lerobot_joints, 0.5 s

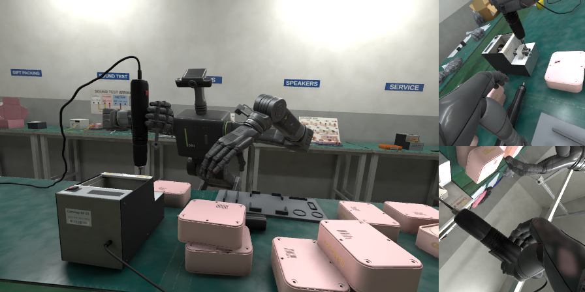R joints 115 14 -86 89 8 -45 -10, 718 88 267, 99 -11 9, 11 99 -4, 40, tips 14 21 124, 21 75 126, 4 76 126, -12 75 122, -28 69 109. L joints 108 58 -67 85 102 -72 -6, 621 285 133, -2 -18 -98, -82 57 -8, 96, tips 15 22 118, 21 -115 119, 4 -116 120, -13 -116 117, -29 -113 96. Torso joints 101. Base. Camera 1165 436 303, -94 -29 -17, -30 95 5
{"right_j1.pos": 115.3, "right_j2.pos": 14.0, "right_j3.pos": -86.4, "right_j4.pos": 89.5, "right_j5.pos": 8.4, "right_j6.pos": -45.0, "right_j7.pos": -9.8, "right_grip.pos": 41, "right_thumb_x.pos": 14.1, "right_thumb_y.pos": 20.9, "right_thumb_z.pos": 124.3, "right_index_x.pos": 20.9, "right_index_y.pos": 75.3, "right_index_z.pos": 125.6, "right_middle_x.pos": 3.7, "right_middle_y.pos": 75.7, "right_middle_z.pos": 125.8, "right_ring_x.pos": -12.4, "right_ring_y.pos": 75.4, "right_ring_z.pos": 121.9, "right_little_x.pos": -27.8, "right_little_y.pos": 69.5, "right_little_z.pos": 109.5, "left_j1.pos": 107.6, "left_j2.pos": 58.5, "left_j3.pos": -67.5, "left_j4.pos": 84.6, "left_j5.pos": 101.6, "left_j6.pos": -71.9, "left_j7.pos": -6.0, "left_grip.pos": 100, "left_thumb_x.pos": 14.8, "left_thumb_y.pos": 21.8, "left_thumb_z.pos": 118.1, "left_index_x.pos": 21.1, "left_index_y.pos": -114.7, "left_index_z.pos": 118.9, "left_middle_x.pos": 3.7, "left_middle_y.pos": -115.7, "left_middle_z.pos": 120.3, "left_ring_x.pos": -12.6, "left_ring_y.pos": -115.5, "left_ring_z.pos": 116.7, "left_little_x.pos": -28.6, "left_little_y.pos": -113.1, "left_little_z.pos": 95.9, "t1.pos": 100.5, "forward.pos": 0.0, "left.pos": 0.0, "turn_left.pos": 0.0}

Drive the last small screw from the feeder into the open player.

{"right_j1.pos": 115.1, "right_j2.pos": 13.4, "right_j3.pos": -86.3, "right_j4.pos": 88.6, "right_j5.pos": 8.1, "right_j6.pos": -44.8, "right_j7.pos": -9.9, "right_grip.pos": 26, "right_thumb_x.pos": 12.4, "right_thumb_y.pos": 40.7, "right_thumb_z.pos": 119.4, "right_index_x.pos": 20.6, "right_index_y.pos": 62.6, "right_index_z.pos": 123.4, "right_middle_x.pos": 3.9, "right_middle_y.pos": 69.6, "right_middle_z.pos": 124.0, "right_ring_x.pos": -12.2, "right_ring_y.pos": 72.6, "right_ring_z.pos": 121.6, "right_little_x.pos": -27.9, "right_little_y.pos": 69.5, "right_little_z.pos": 109.5, "left_j1.pos": 107.6, "left_j2.pos": 58.5, "left_j3.pos": -67.4, "left_j4.pos": 84.7, "left_j5.pos": 101.6, "left_j6.pos": -71.9, "left_j7.pos": -6.0, "left_grip.pos": 100, "left_thumb_x.pos": 14.8, "left_thumb_y.pos": 21.1, "left_thumb_z.pos": 118.1, "left_index_x.pos": 21.4, "left_index_y.pos": -114.0, "left_index_z.pos": 119.0, "left_middle_x.pos": 3.7, "left_middle_y.pos": -115.7, "left_middle_z.pos": 120.4, "left_ring_x.pos": -12.6, "left_ring_y.pos": -115.5, "left_ring_z.pos": 116.8, "left_little_x.pos": -28.4, "left_little_y.pos": -114.1, "left_little_z.pos": 95.4, "t1.pos": 100.7, "forward.pos": 0.2, "left.pos": -0.2, "turn_left.pos": 0.0}
